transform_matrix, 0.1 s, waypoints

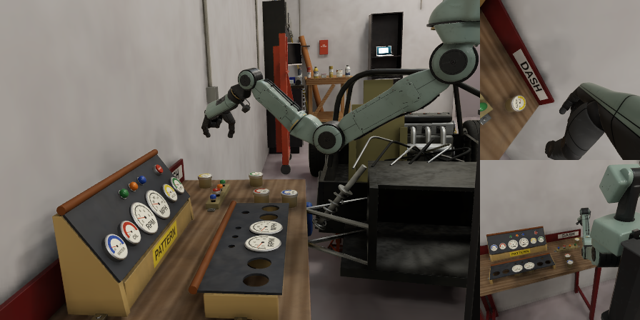R 776 -360 196, 3 -49 -87, 100 -4 5, 42, tips 19 14 149, 20 98 150, 8 52 90, -13 49 79. Base. Camera 629 1192 450, 5 -97 -23, -100 -3 -5
matrix: 0.059 0.998 0.029 0.776 0.872 -0.038 -0.488 -0.360 -0.486 0.055 -0.872 0.196; gripper: 0.042; thumb: 0.019 0.014 0.149; index: 0.020 0.098 0.150; middle: 0.008 0.052 0.090; ring: -0.013 0.049 0.079
base: 0.000 0.000 0.000

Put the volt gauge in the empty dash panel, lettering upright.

matrix: -0.101 0.993 0.066 0.797 0.864 0.120 -0.488 -0.346 -0.493 0.008 -0.870 0.194; ring: -0.013 0.048 0.081
